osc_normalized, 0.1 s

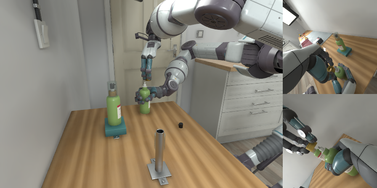R 682 -197 87, 34 94 -5, 94 -35 -4, 7, tips 22 44 151, 30 76 153, 6 66 152. L 659 -233 199, 1 0 -100, -34 -94 0, 22, tips 22 -33 153, 34 -75 155, 9 -77 154. Camera 818 545 390, -15 -93 -34, -99 16 -1

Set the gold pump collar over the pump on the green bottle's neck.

[-0.001, 0.000, 0.000, 0.000, 0.000, 0.000, 1.00, 0.000, 0.000, 0.000, 0.000, 0.000, 0.000, 0.000, 0.000, 0.000, -0.001, 0.000, 0.000, 0.000, 0.000, 0.000, 0.88, 0.000, 0.000, 0.000, 0.000, 0.000, 0.000, 0.000, 0.000, 0.000]
